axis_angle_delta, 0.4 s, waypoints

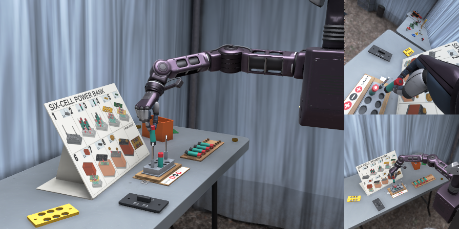R 572 96 163, -15 6 -99, 24 97 2, 7, tips 13 25 104, 13 51 106, 6 37 54, -9 35 49, -18 34 44. Base. Camera 98 1244 505, 32 -92 -23, -94 -34 3

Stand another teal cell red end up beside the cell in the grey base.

position: 0.0 0.0 -1.5; rotation: -0.07 0.03 -1.00 0.5; gripper: 0.0; thumb: 0.0 0.7 -0.2; index: 0.1 -0.8 -0.2; middle: 0.0 0.0 0.0; ring: 0.0 0.0 0.0; little: 0.0 0.0 0.0
base: 0.0 0.0 0.0
